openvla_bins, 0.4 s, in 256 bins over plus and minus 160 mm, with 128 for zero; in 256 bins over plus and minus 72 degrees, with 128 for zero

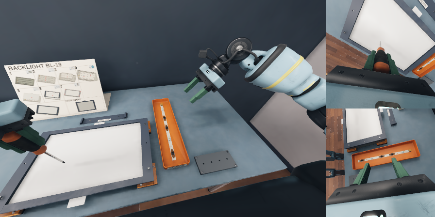R 112 -59 456, -64 62 46, -18 -70 69, 62. L -357 96 292, 0 70 71, 85 -38 38, 29. Base. Head -10 45. Camera 493, 0 -71 -70

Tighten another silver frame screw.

128 128 128 128 128 128 143 84 151 104 128 71 71 1 128 128 128 128 128
